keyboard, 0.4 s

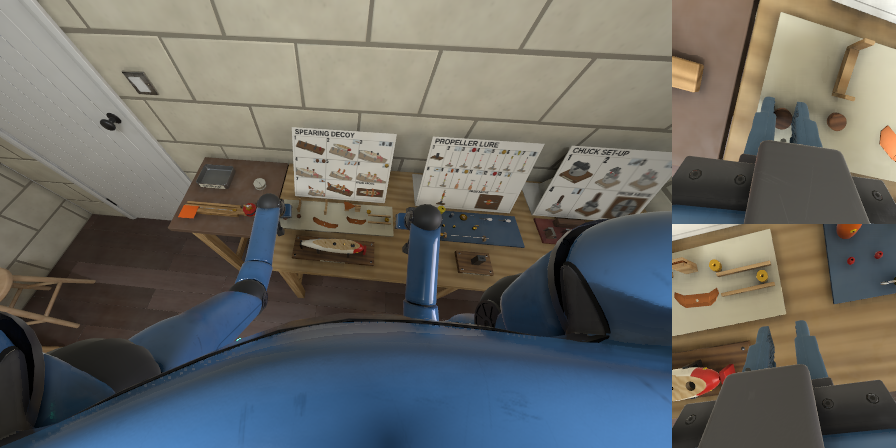R 244 707 391, 4 91 42, 99 0 -10, 25. L -222 829 508, 0 92 38, 100 0 0, 20. Camera 863, 0 87 49, 100 0 0

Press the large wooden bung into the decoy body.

R> r1 L> r6 x20
